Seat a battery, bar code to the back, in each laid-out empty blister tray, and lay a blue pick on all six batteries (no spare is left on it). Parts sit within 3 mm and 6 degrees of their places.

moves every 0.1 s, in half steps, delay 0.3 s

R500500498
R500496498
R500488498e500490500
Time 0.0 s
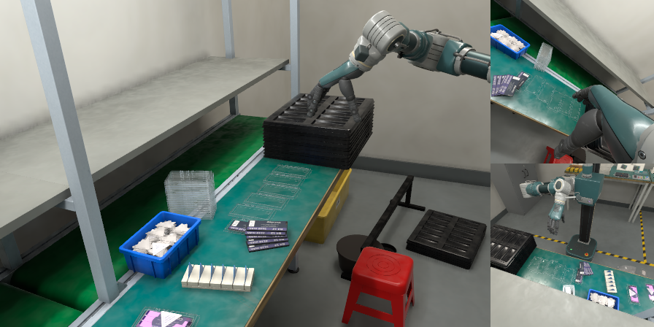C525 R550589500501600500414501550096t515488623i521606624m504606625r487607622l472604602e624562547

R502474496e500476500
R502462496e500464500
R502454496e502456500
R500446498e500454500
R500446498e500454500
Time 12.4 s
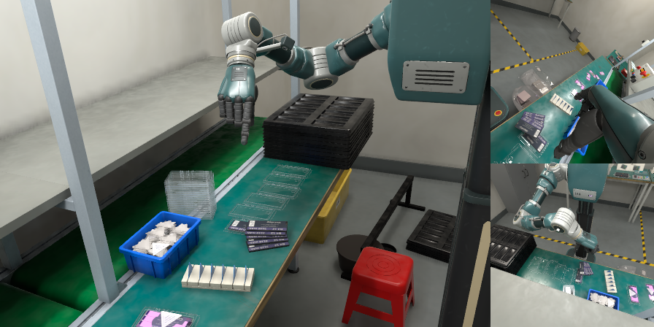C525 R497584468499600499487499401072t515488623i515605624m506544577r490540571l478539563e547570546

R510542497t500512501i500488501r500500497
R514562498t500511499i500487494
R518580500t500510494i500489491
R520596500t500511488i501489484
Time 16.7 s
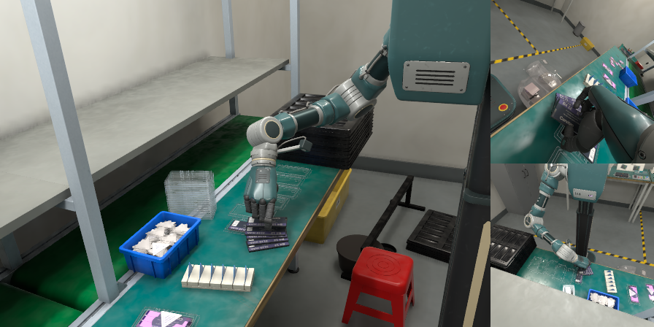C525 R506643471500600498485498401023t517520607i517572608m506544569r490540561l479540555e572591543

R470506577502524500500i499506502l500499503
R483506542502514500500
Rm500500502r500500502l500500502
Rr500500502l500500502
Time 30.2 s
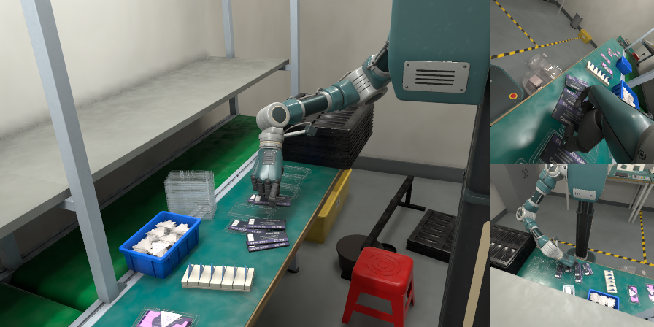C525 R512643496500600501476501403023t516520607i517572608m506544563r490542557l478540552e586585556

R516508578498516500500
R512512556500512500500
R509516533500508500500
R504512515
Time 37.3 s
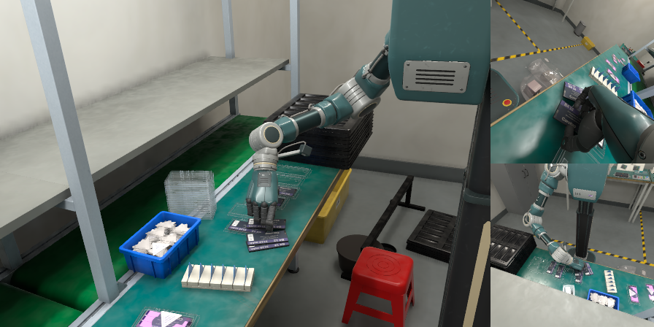C525 R508651476500600498487498401023t517520607i517572608m506544574r490541566l479539559e575591544

R503470508m500500497r500500497l501501498
R507464529500504500500m500500497l500500498
R516468558500508500500m500500497r500500497l500500498
R523478587502512500500m500500497l500500498
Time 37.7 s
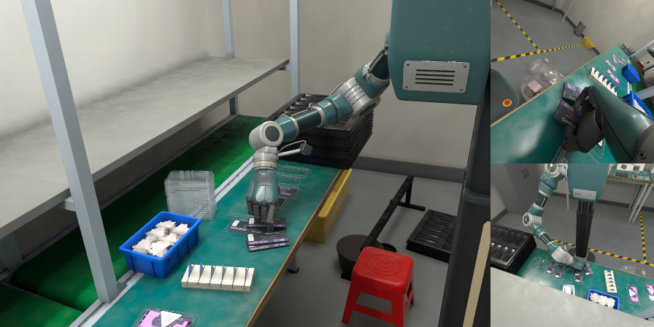C525 R508649476500600498487498401023t517520607i517572608m506544570r490541562l479539556e575591545

R527490605502514500500m500500497r500501497l500501498
R528496612502516500500
R529500610500516498500m500501498r500501498l500501499
R529500610500516498500
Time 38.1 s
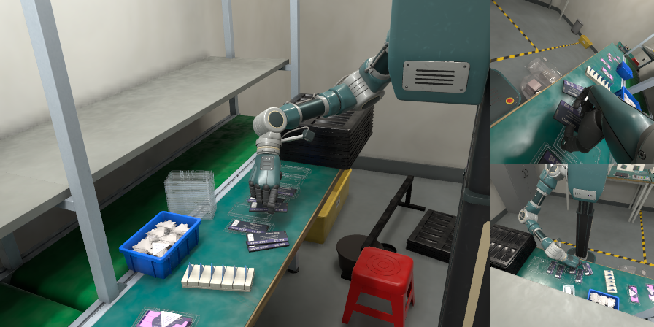C525 R511643490500600499481498402023t517520607i517572608m506544566r490540559l479540553e585585555

R529500610502514500500
R528500612502514500500m500501499r499501499l500501499
R525504601502514500500
R521506585502512500500
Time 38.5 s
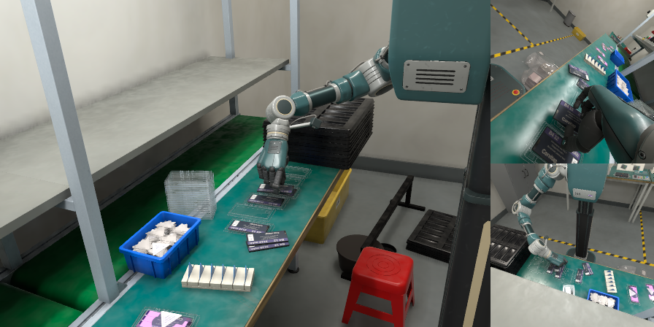C525 R517643513500600499470499405023t517520607i517572608m506545564r490542557l478541552e597578563

R516510560502508498500
R510512537502506498500
R506512519
R503508508
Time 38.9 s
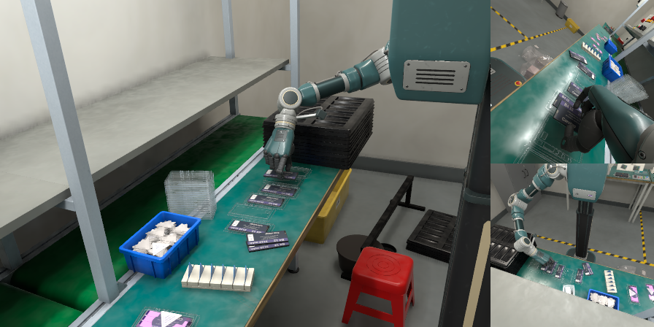C525 R522644533500600500462500408024t517520607i517572608m506546563r490542556l478542551e605573567

R500504500
hold
hold
hold
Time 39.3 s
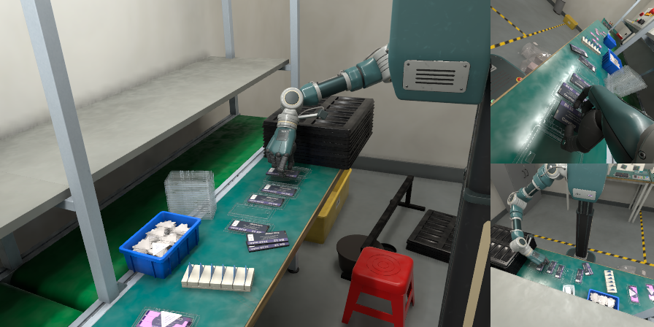C525 R523646537500600500460500408024t517520607i517572608m506546563r490542556l478542551e605573567

R502512498498502502500
R502522496
R502522496
R500512496
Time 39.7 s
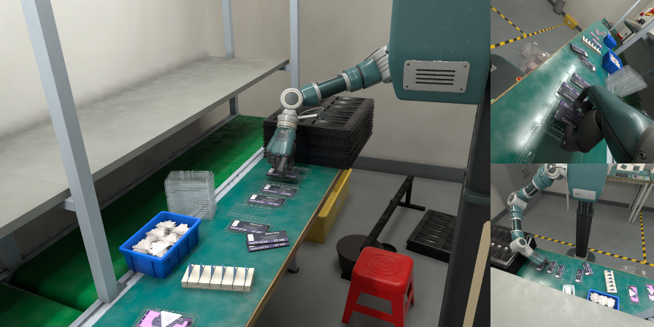C525 R523647537500600500459500409024t517520607i517572608m506546563r490542556l478542551e605574567

hold
hold
hold
Rt500504499i500496498
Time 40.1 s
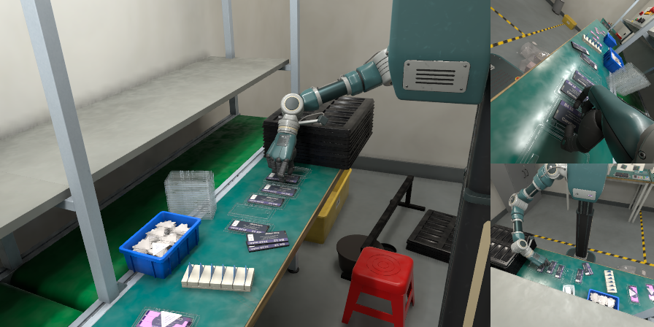C525 R523651537500600499459499409024t517520607i517572608m506546563r490542556l478542551e605575566

Rt500500501i500499500
Rt500499500i500501500
R500498498500498500500t500498500i500502500
Rt499496500i499505500m500499502r500499502l500499501
R500496496t499496500i499506499m500498506l501498503
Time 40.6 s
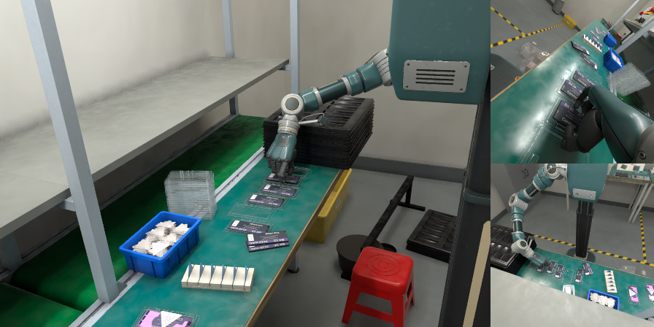C525 R523651536500600499459499409024t516520607i517572608m506546563r490542556l478542551e605575566

R499484492m500498507r500499506l501498505e497490508
R498472482500498500500t500499500m500499507r500499504l500499503
R494466459500494500500m500500505l500500502
R491470433500488498500r500500502l500500502
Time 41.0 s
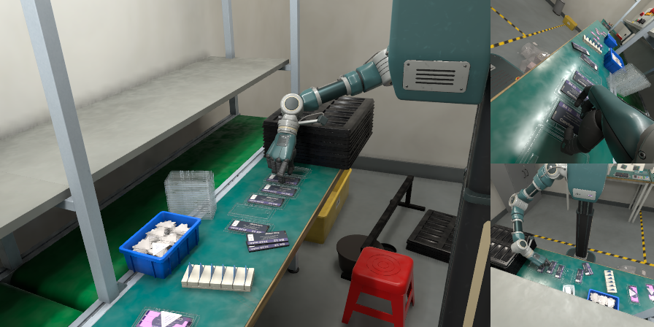C525 R523650536500600499460499408030t516516607i516578608m506543568r490541559l478540554e605574566

R484478408500482500500i500499500m500500502
R481488393500478500500m500500501r500500502l501500502
R482494387500478500500r500500502l501500502
R482498387500478500500r500500502
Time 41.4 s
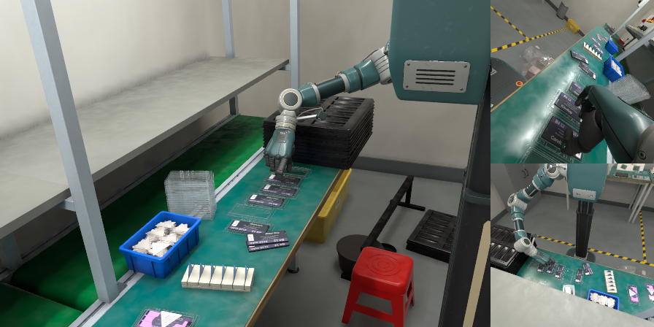C525 R521644524500600499467499406030t516516607i516579607m506543573r490541563l478539557e601575566

R482500385500478500500r500500502l500500501
R482498385500476500500
R482498385500476500500
R482500387500478502500
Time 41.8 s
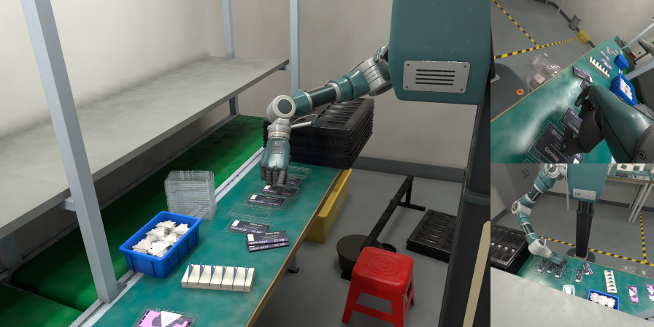C525 R517643502500600499482499402030t516516607i516578607m506543574r490541565l479539559e590583559

R482502387500478502500
R482502389500478500500
R484504406500480500500
R488510424500486500500
